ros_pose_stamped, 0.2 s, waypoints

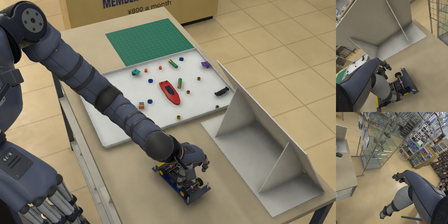R 473 -190 467, 0 0 -100, 100 0 0, 96, tips 15 -12 123, 21 106 124, 4 106 125, -13 107 122, -28 104 102. L 561 236 76, 0 0 -100, -46 -89 0, 52, tips 15 -1 125, 15 -93 125, 6 -44 74, -10 -40 66, -22 -40 59. Base. Camera 789 -418 1010, -30 65 -70, 91 42 0
right_pose: {position: {x: 0.4728, y: -0.1898, z: 0.4673}, orientation: {x: -0.708, y: -0.707, z: 0.000, w: 0.001}}
right_gripper: {position: 0.0960}
right_thumb: {thumb_x: 0.0149, thumb_y: -0.0121, thumb_z: 0.1231}
right_index: {index_x: 0.0211, index_y: 0.1057, index_z: 0.1242}
right_middle: {middle_x: 0.0039, middle_y: 0.1063, middle_z: 0.1253}
right_ring: {ring_x: -0.0125, ring_y: 0.1067, ring_z: 0.1216}
right_little: {little_x: -0.0281, little_y: 0.1044, little_z: 0.1022}
left_pose: {position: {x: 0.5611, y: 0.2356, z: 0.0763}, orientation: {x: 0.972, y: -0.236, z: 0.000, w: 0.000}}
left_gripper: {position: 0.0524}
left_thumb: {thumb_x: 0.0152, thumb_y: -0.0007, thumb_z: 0.1246}
left_index: {index_x: 0.0150, index_y: -0.0925, index_z: 0.1253}
left_middle: {middle_x: 0.0060, middle_y: -0.0438, middle_z: 0.0742}
left_ring: {ring_x: -0.0097, ring_y: -0.0403, ring_z: 0.0659}
left_little: {little_x: -0.0218, little_y: -0.0396, little_z: 0.0593}
base: {forward: 0.0000, left: 0.0000, turn_left: 0.000}

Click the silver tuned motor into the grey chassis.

right_pose: {position: {x: 0.4724, y: -0.1893, z: 0.4678}, orientation: {x: -0.708, y: -0.707, z: 0.000, w: 0.000}}
right_thumb: {thumb_x: 0.0149, thumb_y: -0.0120, thumb_z: 0.1231}
left_pose: {position: {x: 0.5491, y: 0.2720, z: 0.1043}, orientation: {x: 0.966, y: -0.260, z: 0.000, w: 0.000}}
left_gripper: {position: 0.0360}
left_thumb: {thumb_x: 0.0152, thumb_y: -0.0119, thumb_z: 0.1246}
left_index: {index_x: 0.0150, index_y: -0.0791, index_z: 0.1253}
left_middle: {middle_x: 0.0061, middle_y: -0.0438, middle_z: 0.0743}
left_ring: {ring_x: -0.0098, ring_y: -0.0403, ring_z: 0.0660}
left_little: {little_x: -0.0216, little_y: -0.0396, little_z: 0.0594}
